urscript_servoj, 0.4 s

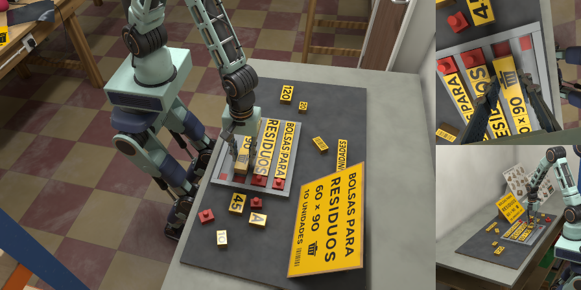R joints 28 26 -2 120 1 33 -122, 387 -210 74, 0 -1 -100, -100 -1 0, 37. Torso joints 365. Base. Camera 558 -835 869, -24 61 -75, 96 28 -8
servoj([0.4929, 0.4618, -0.0418, 2.0927, 0.0260, 0.5828, -2.1280])
rq_move(187)
set_torso([0.365])
set_base([0.000, 0.000, 0.0000])

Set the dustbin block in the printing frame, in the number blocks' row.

servoj([0.4642, 0.4813, -0.0622, 2.1060, 0.0466, 0.5506, -2.1349])
rq_move(204)
set_base([0.000, 0.000, 0.0001])
